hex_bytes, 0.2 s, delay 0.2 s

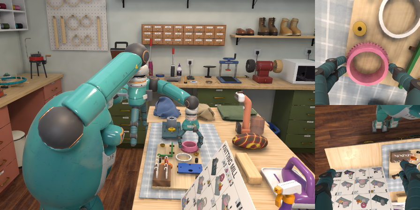R -59 322 741, 0 100 0, 9 0 100, 126, tips 0 -75 146, 12 74 147, -12 74 147. L 177 613 1230, 0 100 -1, -99 0 -13, 84, tips 0 51 145, 12 -51 147, -12 -51 146. Base. Camera 1540, 0 30 95, 100 -1 0

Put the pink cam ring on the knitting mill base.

80080080080080080000080080080080080080080080080080080080080080080082B8007447F38008AD7F380089C800800800800
